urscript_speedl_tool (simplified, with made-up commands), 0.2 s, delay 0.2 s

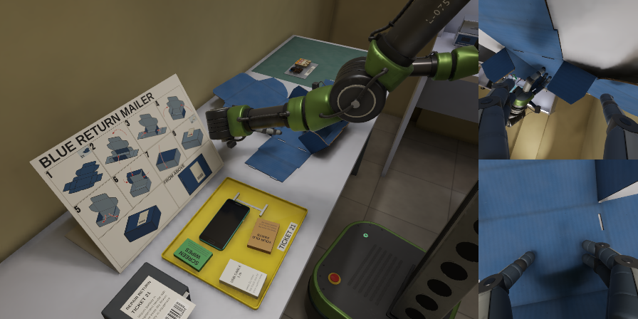R 266 645 929, -28 90 32, 67 -5 74, 72, tips 0 -45 145, 12 44 147, -12 44 146. L 77 591 848, 73 44 52, -64 21 73, 126, tips 0 75 145, 12 -74 147, -12 -73 147. Base. Camera 667, 1 66 75, 100 -1 0

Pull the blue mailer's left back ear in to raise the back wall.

right: speedl(in_tool([0.000, 0.000, 0.000, 0.00, 0.00, 0.00]), a=5)
right: rq_move(91)
right: set_thumb([0.000, 0.000, 0.000])
right: set_index([0.000, 0.000, 0.000])
right: set_middle([0.000, 0.000, 0.000])
left: speedl(in_tool([-0.006, -0.014, 0.116, -0.03, -0.03, -0.03]), a=5)
left: rq_move(0)
left: set_thumb([0.000, 0.000, 0.000])
left: set_index([0.000, 0.000, 0.000])
left: set_middle([0.000, 0.000, 0.000])
set_base([0.000, 0.000, 0.00])
